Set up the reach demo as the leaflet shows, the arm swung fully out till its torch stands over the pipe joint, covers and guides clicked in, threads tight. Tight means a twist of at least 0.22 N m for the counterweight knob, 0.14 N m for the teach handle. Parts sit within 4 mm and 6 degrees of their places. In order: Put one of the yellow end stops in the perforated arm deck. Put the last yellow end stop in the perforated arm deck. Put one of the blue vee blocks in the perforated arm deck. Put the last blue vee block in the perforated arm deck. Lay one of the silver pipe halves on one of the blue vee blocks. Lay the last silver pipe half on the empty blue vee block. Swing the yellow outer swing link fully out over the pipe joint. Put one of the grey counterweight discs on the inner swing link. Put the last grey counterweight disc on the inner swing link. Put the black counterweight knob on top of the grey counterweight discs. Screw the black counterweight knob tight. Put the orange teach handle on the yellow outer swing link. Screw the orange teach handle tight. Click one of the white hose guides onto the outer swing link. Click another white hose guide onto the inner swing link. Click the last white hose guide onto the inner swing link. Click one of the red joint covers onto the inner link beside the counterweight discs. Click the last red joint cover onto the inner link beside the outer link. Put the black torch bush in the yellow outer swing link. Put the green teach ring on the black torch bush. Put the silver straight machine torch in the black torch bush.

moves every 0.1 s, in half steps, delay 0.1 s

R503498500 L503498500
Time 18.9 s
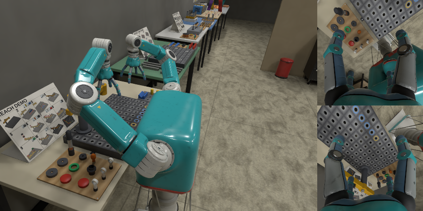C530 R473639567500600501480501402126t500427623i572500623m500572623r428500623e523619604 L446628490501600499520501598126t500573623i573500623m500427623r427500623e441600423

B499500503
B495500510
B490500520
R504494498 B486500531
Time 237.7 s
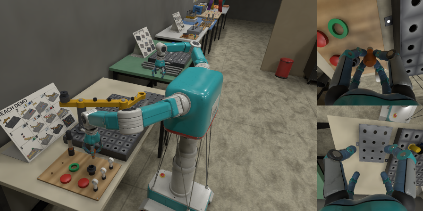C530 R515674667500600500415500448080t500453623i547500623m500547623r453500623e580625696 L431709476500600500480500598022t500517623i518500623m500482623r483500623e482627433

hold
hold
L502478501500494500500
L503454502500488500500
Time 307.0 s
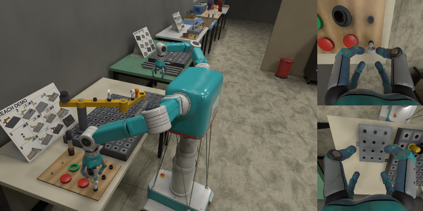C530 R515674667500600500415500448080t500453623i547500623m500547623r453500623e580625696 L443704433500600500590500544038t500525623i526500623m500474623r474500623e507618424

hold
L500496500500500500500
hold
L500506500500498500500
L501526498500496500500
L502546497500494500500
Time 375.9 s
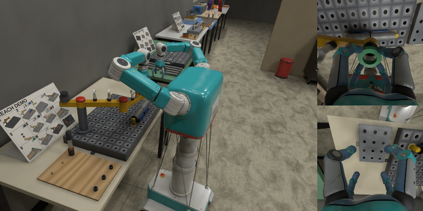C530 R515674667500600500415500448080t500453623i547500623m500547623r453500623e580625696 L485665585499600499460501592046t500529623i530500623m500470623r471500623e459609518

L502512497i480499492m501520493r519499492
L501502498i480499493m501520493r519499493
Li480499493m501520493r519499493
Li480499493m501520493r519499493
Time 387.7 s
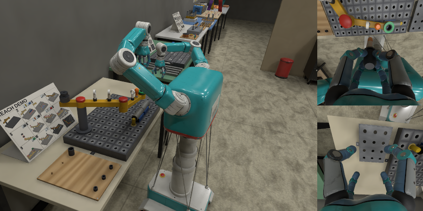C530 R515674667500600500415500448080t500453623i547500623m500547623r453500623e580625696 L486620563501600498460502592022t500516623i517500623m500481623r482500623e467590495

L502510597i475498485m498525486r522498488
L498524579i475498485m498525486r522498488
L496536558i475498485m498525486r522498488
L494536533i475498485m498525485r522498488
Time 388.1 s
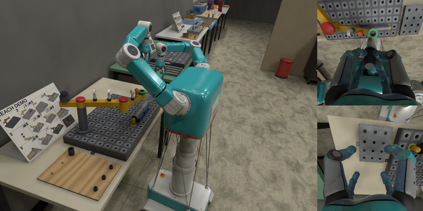C530 R515674667500600500415500448080t500453623i547500623m500547623r453500623e580625696 L486624583501600498460502592022t500516623i517500623m500481623r482500623e470590514

L497530515i475498485m498525485r522498488
L499516504i475498485m497525485r522498488
L503502500499500502500i475498485m497525485r522497488
Li475497484m497525485r522497488
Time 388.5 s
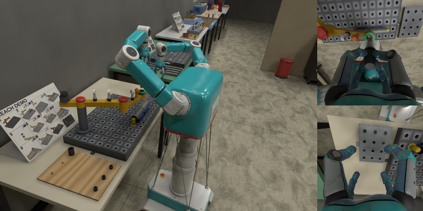C530 R515674667500600500415500448080t500453623i547500623m500547623r453500623e580625696 L485631586501600499460502592022t500516623i517500623m500481623r482500623e469593518

Li475497485m497525485r522497488
Li475497485m497525485r522497488
Li475497485m497525485r522497488
Lt499483491i475497485m497525485r522497488
Lt499483491i475497485m497525485r522497488
L502494497t499483491i475497485m497525485r522497488
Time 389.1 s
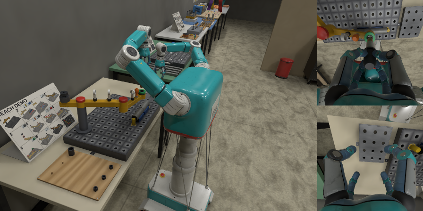C530 R515674667500600500415500448080t500453623i547500623m500547623r453500623e580625696 L485631586500600498460502592022t500516623i517500623m500481623r482500623e469593518

Li475497485m497525485r522497488
Li475497485m497525485r522497488
Li475497485m497525485r522497488
L502504497i475497485m497526485r522497488
L503522495501500498500i475497485m497526485r522497488
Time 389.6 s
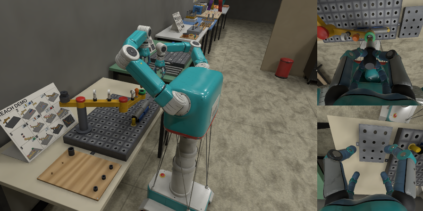C530 R515674667500600500415500448080t500453623i547500623m500547623r453500623e580625696 L485631586500600498460502592022t500516623i517500623m500481623r482500623e469593518

L502540494501500496500i475497485m497526485r522497488
L501550496i475497485m497526485r522497488
L501554498i475497485m497526485r522497488
L503556500i475497485m497526485r522497488
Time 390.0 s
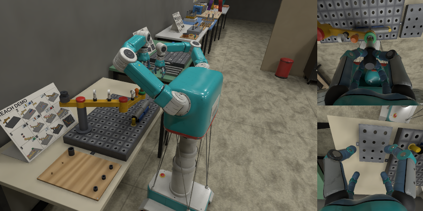C530 R515674667500600500415500448080t500453623i547500623m500547623r453500623e580625696 L485639585502600498460502592022t500516623i517500623m500481623r482500623e466596517

L503558500i475497485m497526485r522497488
L503558500i475497486m497526485r522497488
L503556500i475497486m497526485r522497488
L503552500t499483491i475497486m497526485r522497488
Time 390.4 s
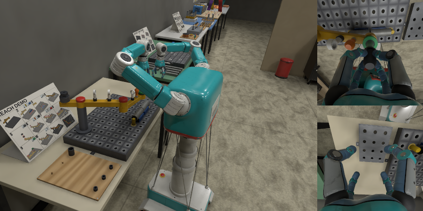C530 R515674667500600500415500448080t500453623i547500623m500547623r453500623e580625696 L485653585502600498460502592022t500516623i517500623m500481623r482500623e463602517

L503544500t499483491i475497485m497526485r522497488e493514503
L501534498t499483491i475497485m497526485r522497488
L502518497i475497485m497526485r522497488
L505504496i475497485m497526485r522497488
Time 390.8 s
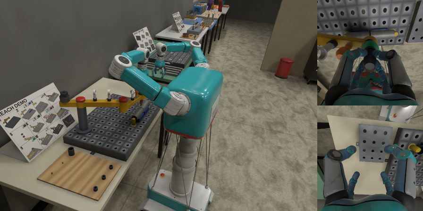C530 R515674667500600500415500448080t500453623i547500623m500547623r453500623e580625696 L485663585502600498460502592022t500516623i517500623m500481623r482500623e461606518

L506498495i475497485m497526485r522497488
L506498495i475497485m497526485r522497488
L506498495t499483490i475497485m497526485r522497488
Lt499483490i475497485m497526485r522497488
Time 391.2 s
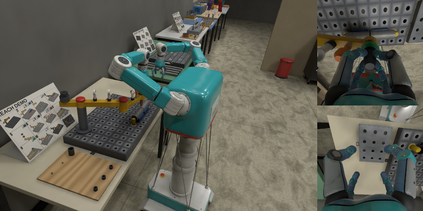C530 R515674667500600500415500448080t500453623i547500623m500547623r453500623e580625696 L486664585502600499460502592022t500517623i517500623m500481623r482500623e460606517

Lt499483490i476497485m497526484r522497487
Lt499483491i476497485m496525485r522497488
Lt499483491i476497485m496525485r522497488
L504498498500500500500t500491496i487498494m498514494r512498495
L503496500t500500499i500500501m500501500r501500500
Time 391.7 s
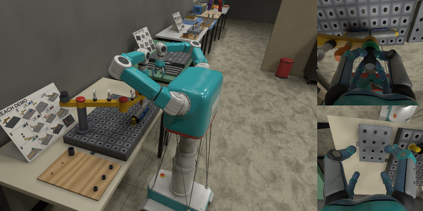C530 R515674667500600500415500448080t500453623i547500623m500547623r453500623e580625696 L486664585502600499460502592022t500517623i517500623m500481623r482500623e460606517

L503496500t500501500i501500500m500499500r499500500
Lt500502500i502500500m500497500r497500500
Lt500503499i503500499m500497499r496500499
Lt500506500i507500500m500494500r494500500
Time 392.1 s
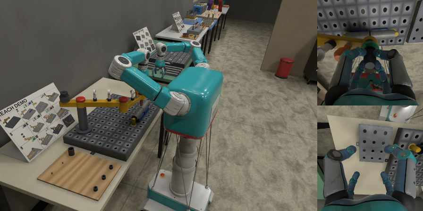C530 R515674667500600500415500448080t500453623i547500623m500547623r453500623e580625696 L486664585502600499460502592027t500520623i520500624m500479623r480500623e460606517

Lt500506500i507500499m500496500
Li504500499
Li501500500m500499500
L501484498
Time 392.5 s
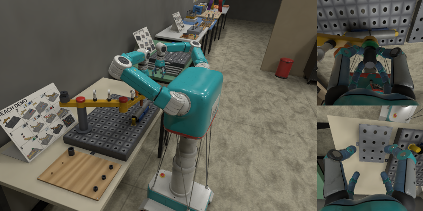C530 R515674667500600500415500448080t500453623i547500623m500547623r453500623e580625696 L486664585502600499460502592038t500526623i526500623m500475623r475500623e460606517

L501466498
L500448493
L497436480
L490432456
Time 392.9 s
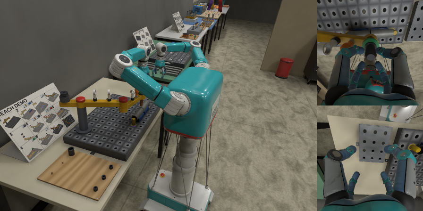C530 R515674667500600500415500448080t500453623i547500623m500547623r453500623e580625696 L486657584502600499460502592038t500526623i526500623m500475623r474500623e461604516

L482434428
L477438411
L475440404
L476444405500500500500
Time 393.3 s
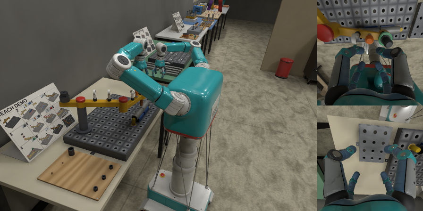C530 R515674667500600500415500448080t500453623i547500623m500547623r453500623e580625696 L481643568502600499460501592038t500526623i526500623m500475623r474500623e461599502

L477448408
L478452416e516494418
L480460427
L486468444
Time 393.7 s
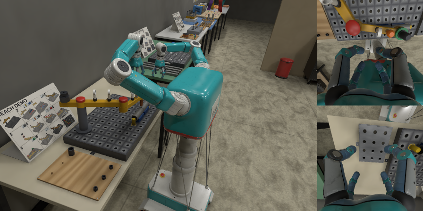C530 R515674667500600500415500448080t500453623i547500623m500547623r453500623e580625696 L476633550502600500460501592038t500526623i526500623m500475623r474500623e463598482

L490476456
L494484471
hold
hold
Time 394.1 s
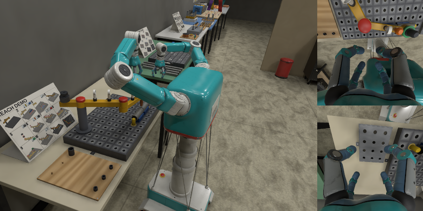C530 R515674667500600500415500448080t500453623i547500623m500547623r453500623e580625696 L474629541502600500460501592038t500526623i526500623m500475623r474500623e466598473

L502496501
hold
hold
hold
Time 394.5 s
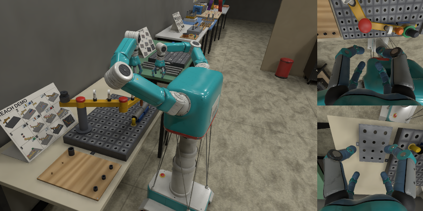C530 R515674667500600500415500448080t500453623i547500623m500547623r453500623e580625696 L474629541502600499460502592038t500526623i526500623m500475623r474500623e466598473

hold
hold
hold
hold
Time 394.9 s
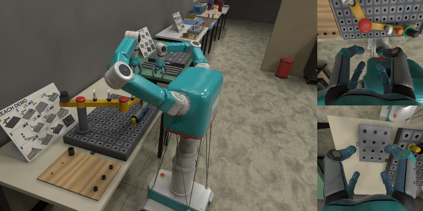C530 R515674667500600500415500448080t500453623i547500623m500547623r453500623e580625696 L474629542502600499460502592038t500526623i526500623m500475623r474500623e466598473

done
